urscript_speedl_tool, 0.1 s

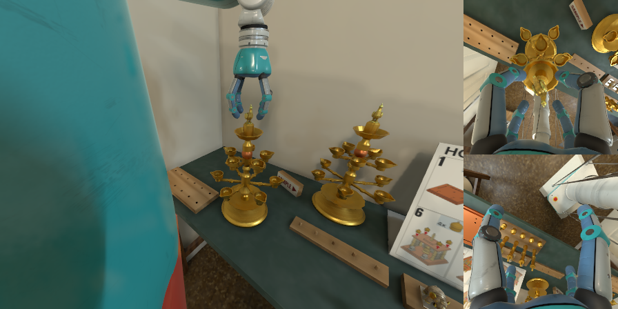R 248 165 -122, 0 100 0, -57 0 82, 126, tips 0 -73 123, 72 0 123, 0 72 123, -72 0 123. L 43 86 383, 0 100 0, 84 0 54, 60, tips 0 37 123, 37 0 123, 0 -36 123, -36 0 123. Base. Head 60 28. Camera 417, 0 47 88, 100 0 0

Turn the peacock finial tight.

speedl(in_tool([0.000, 0.000, 0.000, 0.00, 0.00, 0.00]), a=5) # right
rq_move(0) # right
set_thumb([0.000, 0.000, 0.000]) # right
set_index([0.000, 0.000, 0.000]) # right
set_middle([0.000, 0.000, 0.000]) # right
set_ring([0.000, 0.000, 0.000]) # right
speedl(in_tool([0.073, 0.068, -0.132, -0.01, 0.00, -0.44]), a=5) # left
rq_move(134) # left
set_thumb([0.000, 0.000, 0.000]) # left
set_index([0.000, 0.000, 0.000]) # left
set_middle([0.000, 0.000, 0.000]) # left
set_ring([0.000, 0.000, 0.000]) # left
set_base([0.000, 0.000, 0.00])
set_head([0.00, 0.00])
